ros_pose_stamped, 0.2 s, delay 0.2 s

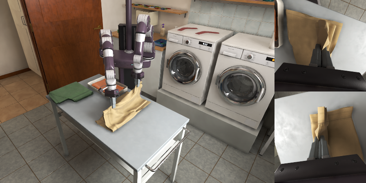R 624 -14 939, 33 11 -94, -44 -86 -25, 3. L 367 129 974, 0 0 -100, 48 88 -1, 6. Base. Camera 1646 251 1727, -84 -8 -54, -11 99 2
right_pose: {position: {x: 0.6243, y: -0.0141, z: 0.9394}, orientation: {x: -0.953, y: 0.247, z: -0.146, w: 0.096}}
right_gripper: {position: 0.0031}
left_pose: {position: {x: 0.3669, y: 0.1286, z: 0.9741}, orientation: {x: -0.250, y: -0.968, z: 0.003, w: 0.002}}
left_gripper: {position: 0.0063}
base: {forward: 0.0000, left: 0.0000, turn_left: 0.000}

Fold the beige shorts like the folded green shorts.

right_pose: {position: {x: 0.6445, y: 0.0176, z: 0.9665}, orientation: {x: -0.943, y: 0.246, z: -0.184, w: 0.130}}
right_gripper: {position: 0.0034}
left_pose: {position: {x: 0.3914, y: 0.1674, z: 1.0105}, orientation: {x: -0.249, y: -0.968, z: 0.000, w: 0.003}}
left_gripper: {position: 0.0066}
base: {forward: 0.0001, left: 0.0000, turn_left: 0.000}
